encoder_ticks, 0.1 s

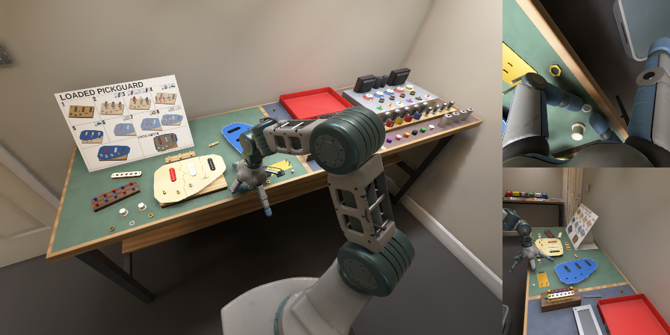R joints 64 -90 27 103 1 44 -83, 516 32 -11, 11 3 -99, -31 95 0, 20, tips 0 -20 128, 124 0 138, 0 20 128, -124 0 138. Torso joints 474. Base. Head -13 47. Camera 18 145 646, 67 -16 -73, -23 -97 0
2773,1025,2352,3218,2064,2549,1104,20,0,-20,128,124,0,138,0,20,128,-124,0,138,474,0,0,2048,1898,2578

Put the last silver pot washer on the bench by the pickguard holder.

2772,1025,2344,3218,2064,2557,1104,21,0,-20,128,124,0,138,0,20,128,-124,0,139,474,0,0,2048,1898,2578
